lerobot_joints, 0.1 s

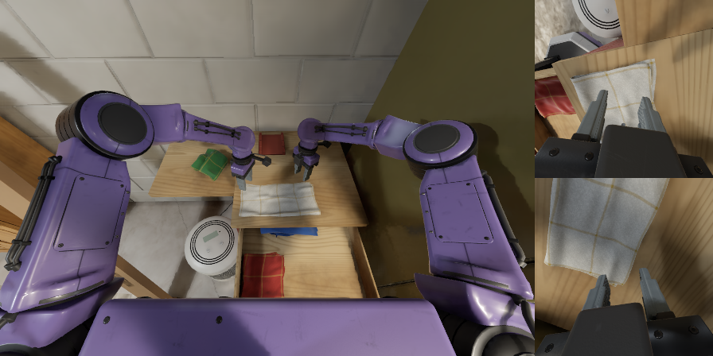R joints 105 17 45 70 -32 -76 -67, 573 -146 932, -12 0 -99, 82 57 -9, 42. L joints 119 1 28 81 -13 -61 120, 526 87 938, -12 1 -99, 92 -38 -11, 44. Torso joints 825. Base. Head 0 54. Camera 123 0 1531, 58 0 -81, 0 -100 0
{"right_j1.pos": 105.4, "right_j2.pos": 16.9, "right_j3.pos": 44.7, "right_j4.pos": 70.0, "right_j5.pos": -31.8, "right_j6.pos": -76.5, "right_j7.pos": -67.0, "right_grip.pos": 45, "left_j1.pos": 118.6, "left_j2.pos": 0.7, "left_j3.pos": 27.9, "left_j4.pos": 80.6, "left_j5.pos": -13.4, "left_j6.pos": -61.4, "left_j7.pos": 119.9, "left_grip.pos": 47, "t1.pos": 824.7, "forward.pos": 0.0, "left.pos": 0.0, "turn_left.pos": 0.0, "pan.pos": -0.1, "tilt.pos": 54.4}

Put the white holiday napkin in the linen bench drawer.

{"right_j1.pos": 105.8, "right_j2.pos": 16.4, "right_j3.pos": 45.7, "right_j4.pos": 72.7, "right_j5.pos": -36.1, "right_j6.pos": -73.6, "right_j7.pos": -72.3, "right_grip.pos": 49, "left_j1.pos": 120.3, "left_j2.pos": 0.4, "left_j3.pos": 29.8, "left_j4.pos": 85.4, "left_j5.pos": -18.7, "left_j6.pos": -57.3, "left_j7.pos": 112.4, "left_grip.pos": 47, "t1.pos": 824.7, "forward.pos": 0.0, "left.pos": 0.0, "turn_left.pos": 0.0, "pan.pos": -0.1, "tilt.pos": 54.2}
